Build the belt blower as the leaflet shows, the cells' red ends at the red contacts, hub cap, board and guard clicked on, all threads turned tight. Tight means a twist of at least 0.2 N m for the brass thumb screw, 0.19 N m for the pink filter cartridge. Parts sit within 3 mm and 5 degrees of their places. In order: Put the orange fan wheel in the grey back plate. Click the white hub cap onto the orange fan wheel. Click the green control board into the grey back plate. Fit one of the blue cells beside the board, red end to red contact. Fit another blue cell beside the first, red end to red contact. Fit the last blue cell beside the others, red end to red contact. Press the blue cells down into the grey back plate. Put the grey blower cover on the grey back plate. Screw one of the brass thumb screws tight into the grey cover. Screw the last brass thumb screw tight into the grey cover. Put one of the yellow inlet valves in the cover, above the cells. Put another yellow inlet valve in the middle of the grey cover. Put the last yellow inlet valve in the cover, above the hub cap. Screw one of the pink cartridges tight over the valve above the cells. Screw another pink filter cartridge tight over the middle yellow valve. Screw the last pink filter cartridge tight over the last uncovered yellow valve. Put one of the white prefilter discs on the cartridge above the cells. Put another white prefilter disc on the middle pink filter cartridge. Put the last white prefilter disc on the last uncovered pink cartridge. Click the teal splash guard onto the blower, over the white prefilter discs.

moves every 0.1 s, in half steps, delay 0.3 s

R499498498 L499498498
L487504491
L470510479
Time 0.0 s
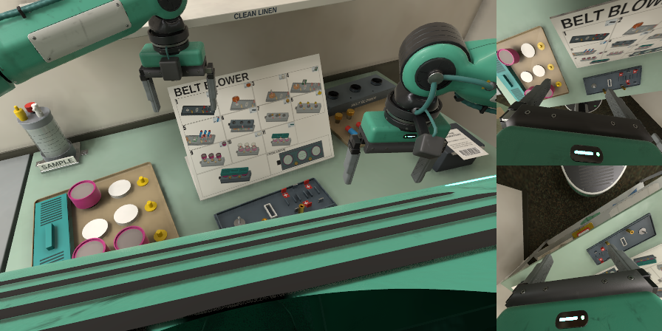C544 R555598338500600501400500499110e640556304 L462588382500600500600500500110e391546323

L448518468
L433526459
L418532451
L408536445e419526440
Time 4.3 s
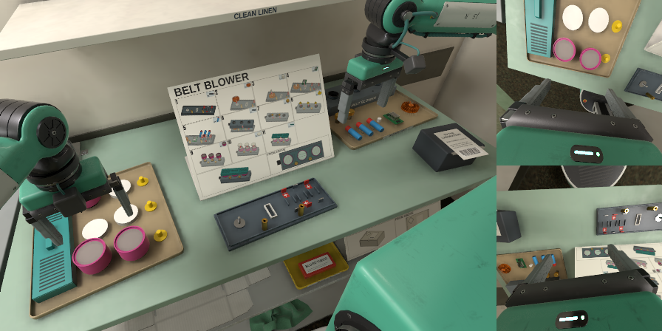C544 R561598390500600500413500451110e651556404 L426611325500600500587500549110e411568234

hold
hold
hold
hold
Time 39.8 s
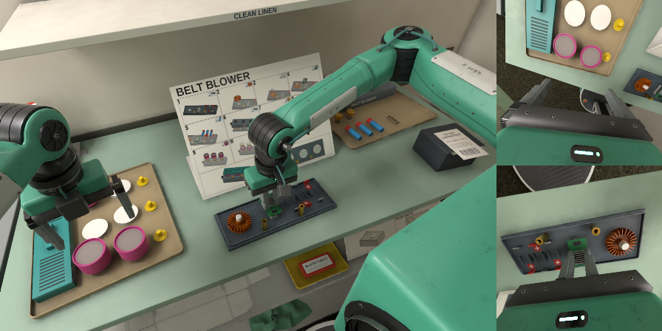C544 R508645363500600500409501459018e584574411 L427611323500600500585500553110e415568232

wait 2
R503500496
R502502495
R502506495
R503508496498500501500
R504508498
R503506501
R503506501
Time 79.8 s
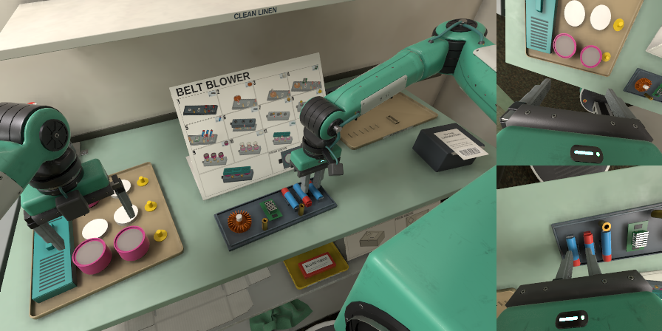C544 R534645375499600500409499459025e615574417 L427611323500600500585500553110e415568232

R502522499
R502526499
R502526499
R504528498
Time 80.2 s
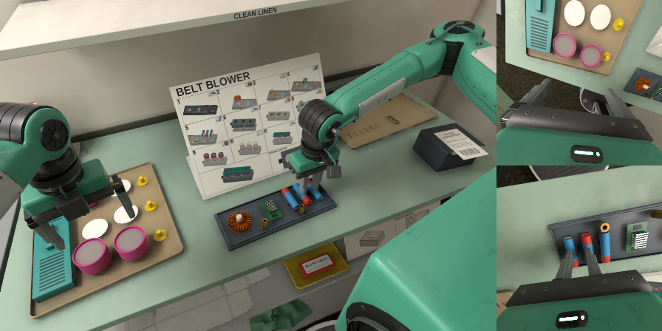C544 R533646375499600500409499459025e614575417 L427611323500600500585500553110e415568232

hold
hold
R502512499
R501498497
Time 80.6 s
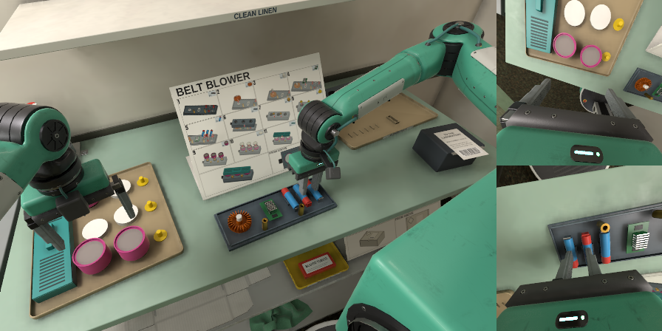C544 R533647375500600501409500459025e614575417 L427611323500600500585500553110e415568233

R490488494
R479482488
R470486484
R469496482
R479508488e470500497
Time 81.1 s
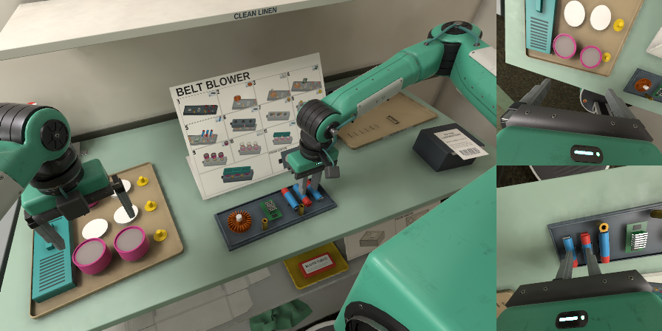C544 R532646375500600500409500459025e613575417 L427611324500600500585500553110e415568233

R488514495
R496514497
R501514497
R504514498
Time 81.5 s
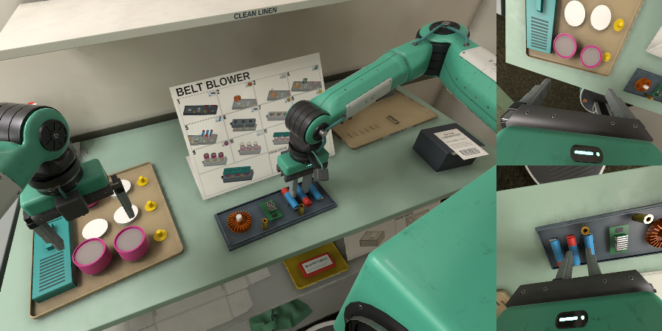C544 R526645372500600500409500459025e606574417 L427611323500600500585500553110e415568232

R504516500
R504522500
R504526500
hold
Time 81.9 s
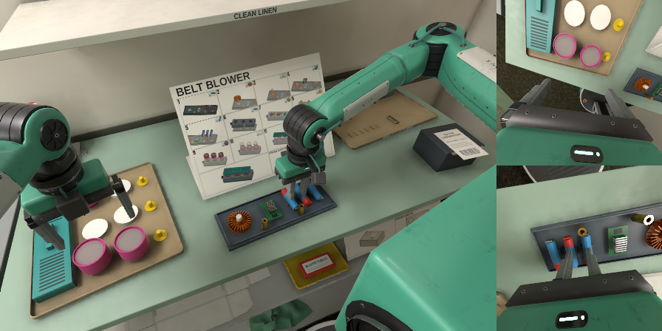C544 R525647371499600500409499459025e604575417 L427611323500600500585500553110e415567232

hold
R504506500
R507484501498502501500
R523454502500512500500
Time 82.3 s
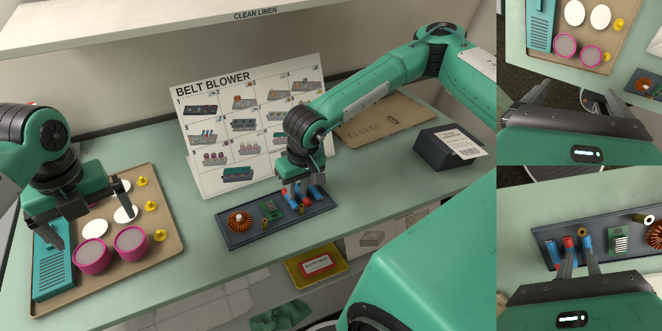C544 R525647371499600500409500459025e604575417 L427611323500600500585500553110e415567232

R545430505500524500500
R571432527500540500500
R589446554500554500500e620468499
R597460579500566500500
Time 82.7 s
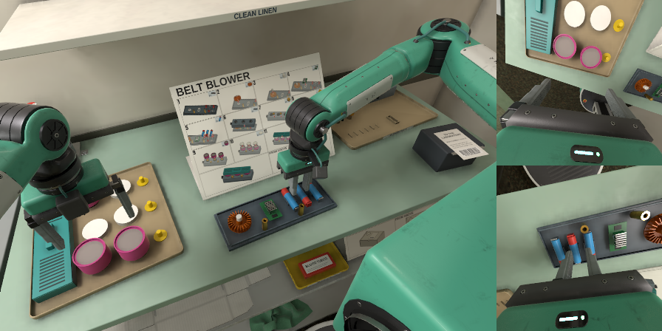C544 R527643372500600500407500462025e606573417 L427611324500600500585500553110e415568232

R596472591499572498500
R589482599499580498500
R584490603499584498500
R577496607502588499500e589506472
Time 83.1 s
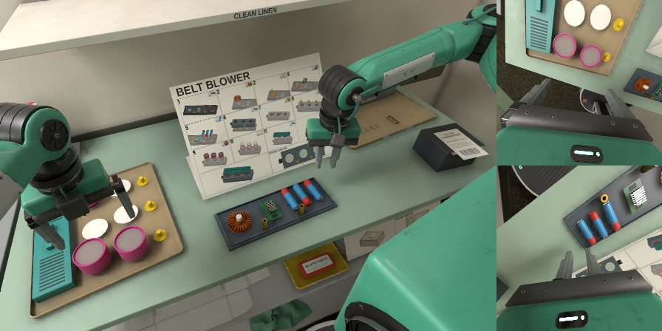C544 R543632382499600500400499498025e629567416 L427611323500600500585500553110e415568232

R574498609502592499500e575502472
R568498611502594499500e559504475
R564502611499594498500e544508481
R559504611499592498500
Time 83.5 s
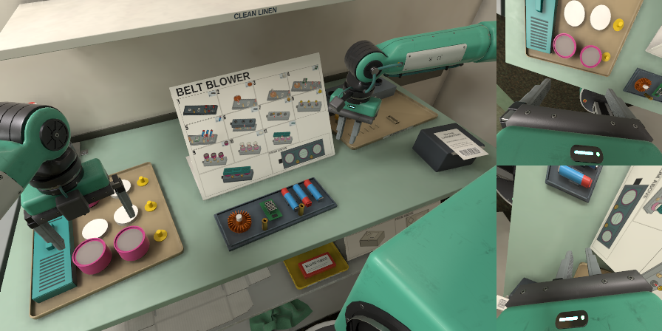C544 R561629404499600499417500556025e653568411 L427611323500600500585500553110e415568232

R557506617502594499500
R554506618504594498500
R552508619502592499500
R547508622502588499500e484498508
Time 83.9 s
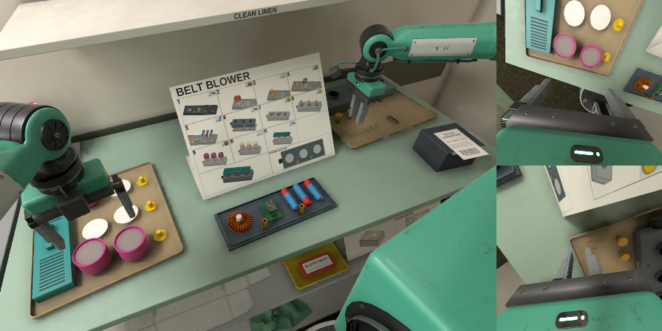C544 R574629427499600499471501596025e664570406 L427611323500600500585500553110e415568232

R540510623502584499500
R535508625502578499500
R532510625502572499500
R525512619502562499500
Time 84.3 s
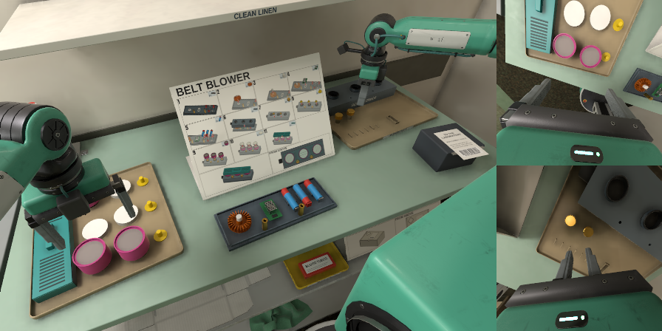C544 R586631456499600499544501590025e665571406 L427611323500600500585500553110e415568232

R515512608502552499500
R505512591502538499500
R496508569502526499500
R494504537
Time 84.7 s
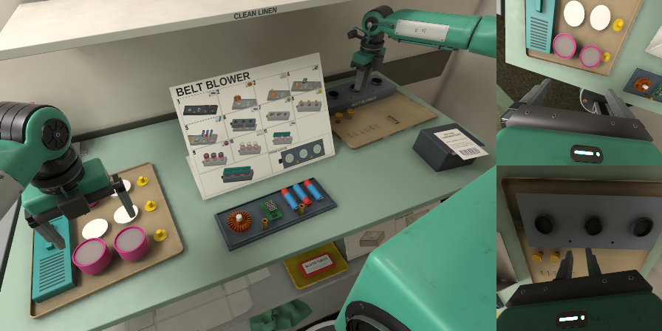C544 R592634482499600499582502557025e655572411 L427611323500600500585500553110e415568232

R495500512
hold
R498498496502500499500
hold
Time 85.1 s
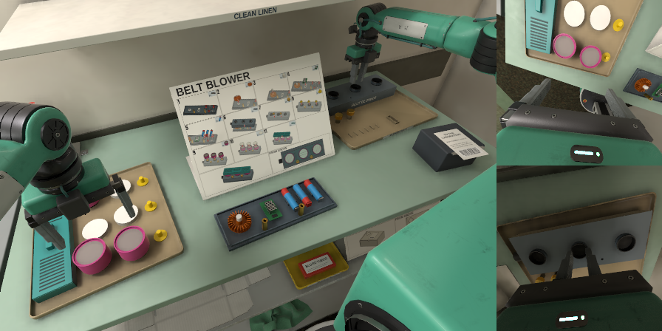C544 R593636494499600499591501542025e641574415 L427611324500600500585500553110e415568232

R499498498
hold
hold
hold
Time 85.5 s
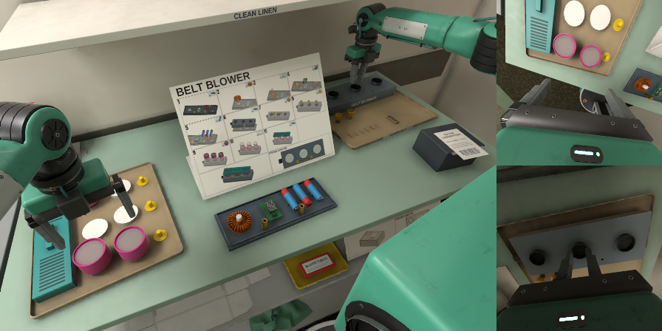C544 R592636494500600500591500542025e641574415 L427611323500600500585500553110e415568232

R498498496
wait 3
R501498497500500500535
hold
hold
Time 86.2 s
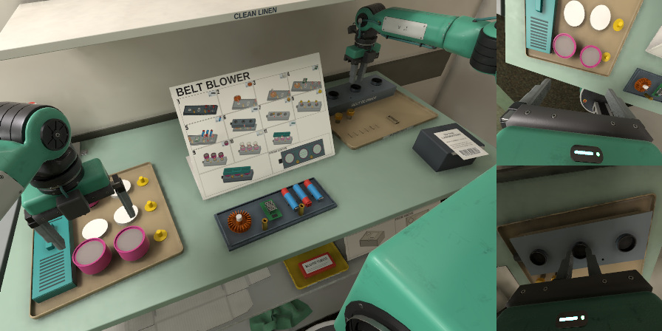C544 R592636494500600500590500543025e641574415 L427611323500600500585500553110e415568232

hold
hold
hold
hold
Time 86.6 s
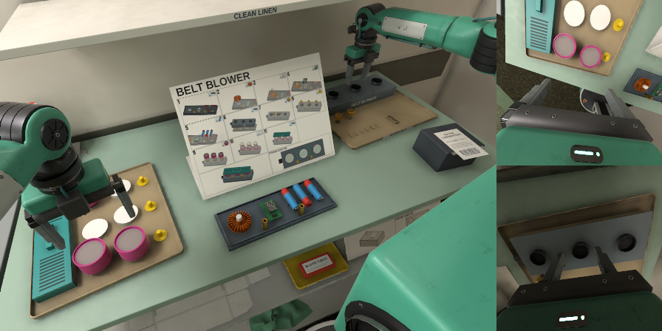C544 R592636494500600500590500543060e641574415 L427611323500600500585500553110e415568232

hold
R506514495
R511528490500498500500
R510536493
R504528496
R501516497
hold
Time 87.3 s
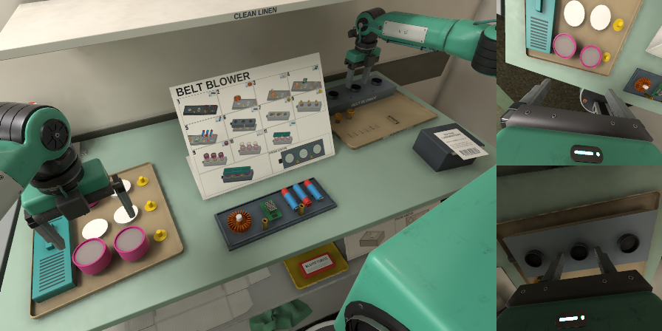C544 R593640493500600499590500543060e642575415 L427611323500600500585500553110e415568232

hold
hold
hold
R501498497502500499460
R501498497502500499460
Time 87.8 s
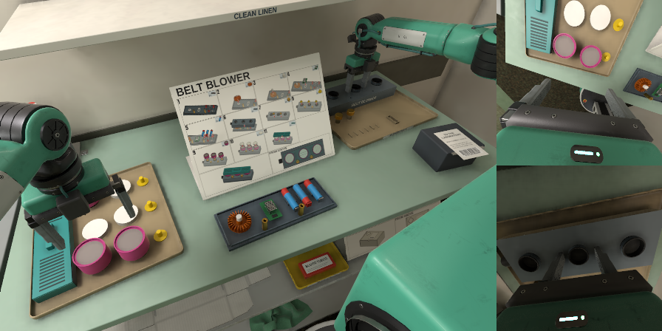C544 R593643493500600499590500543060e642577415 L427611323500600500585500553110e415568232

R501498497501500502460
R502498499501500502490
R500488500500500500490
R500472500500500500490
R499452498
